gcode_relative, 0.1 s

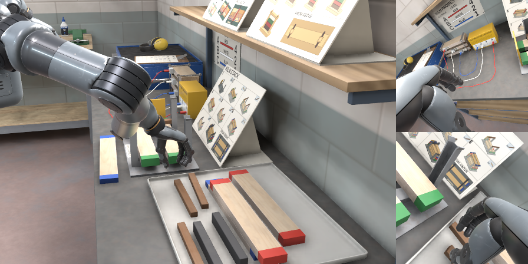R 485 -291 80, 2 -3 -100, 96 -29 3, 31, tips 17 23 123, 26 70 124, 6 71 125, -15 71 121. L 481 397 337, 0 0 -100, -100 0 0, 96, tips 17 13 122, 29 -106 123, 6 -107 125, -18 -107 121. Camera -332 -1139 625, 69 63 -36, 67 -74 0

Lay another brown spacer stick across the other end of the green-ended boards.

T1 G91 G1 X-10.1 Y-18.4 Z-5.4 A0.4 B0.5 C-3.5 S31.3
